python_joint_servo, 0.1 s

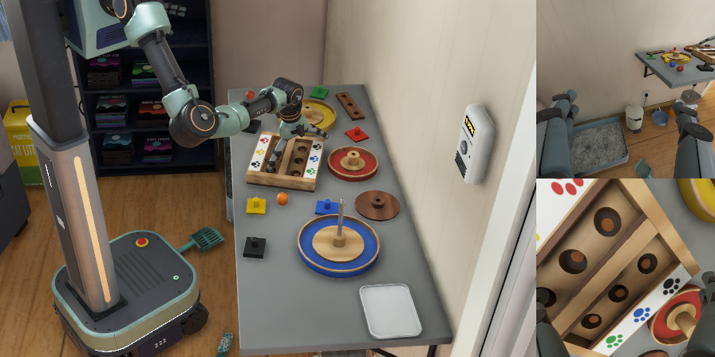R joints -11 45 100 42 -74 12, 419 -449 34, 21 -1 -98, 98 -6 21, 126, tips 0 -102 125, 12 99 131, -12 100 130. L joints -8 44 85 119 -52 -4, 516 335 138, 61 -72 -34, -78 -62 -8, 126, tips 0 75 145, 12 -74 147, -12 -74 147. Torso joints 824. Base. Camera -654 -1602 1213, 50 60 -63, 77 -64 0
right.servo_j([-0.195, 0.793, 1.751, 0.735, -1.299, 0.202])
right.gripper.move(0.126)
right.move_thumb(0.000, -0.102, 0.125)
right.move_index(0.012, 0.099, 0.131)
right.move_middle(-0.012, 0.100, 0.130)
left.servo_j([-0.132, 0.772, 1.475, 2.071, -0.911, -0.074])
left.gripper.move(0.126)
left.move_thumb(0.000, 0.075, 0.145)
left.move_index(0.012, -0.074, 0.147)
left.move_middle(-0.012, -0.074, 0.147)
torso.move(0.824)
base.move(0.000, 0.000, 0.000)

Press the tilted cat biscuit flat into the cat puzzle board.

right.servo_j([-0.200, 0.786, 1.759, 0.725, -1.290, 0.209])
right.move_index(0.012, 0.102, 0.128)
right.move_middle(-0.012, 0.102, 0.128)
left.servo_j([-0.131, 0.772, 1.476, 2.070, -0.911, -0.072])
